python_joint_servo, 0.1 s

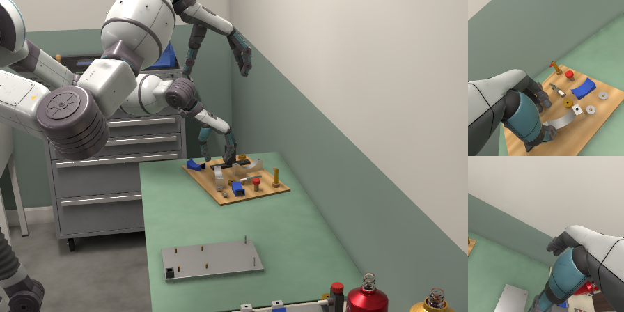R joints 88 37 -50 110 54 -105 54, 700 -122 523, 0 0 -100, 100 0 0, 119, tips 21 -14 152, 30 130 154, 6 130 155. L joints 36 47 -31 103 31 -69 38, 696 342 101, -1 1 -100, -100 -8 1, 39, tips 21 -28 153, 34 -88 154, 9 -87 154. Torso joints 545. Camera 699 -1644 892, 3 93 -37, 100 -3 -2
right.servo_j([1.544, 0.643, -0.880, 1.914, 0.946, -1.826, 0.944])
right.gripper.move(0.119)
right.move_thumb(0.021, -0.014, 0.152)
right.move_index(0.030, 0.130, 0.154)
right.move_middle(0.006, 0.130, 0.155)
left.servo_j([0.629, 0.829, -0.535, 1.802, 0.533, -1.201, 0.656])
left.gripper.move(0.039)
left.move_thumb(0.021, -0.028, 0.153)
left.move_index(0.034, -0.088, 0.154)
left.move_middle(0.009, -0.087, 0.154)
torso.move(0.545)

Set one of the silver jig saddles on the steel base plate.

right.servo_j([1.546, 0.643, -0.879, 1.917, 0.947, -1.828, 0.946])
left.servo_j([0.619, 0.813, -0.545, 1.785, 0.506, -1.178, 0.658])
left.move_thumb(0.022, -0.028, 0.153)
left.move_index(0.033, -0.088, 0.155)
left.move_middle(0.009, -0.088, 0.154)
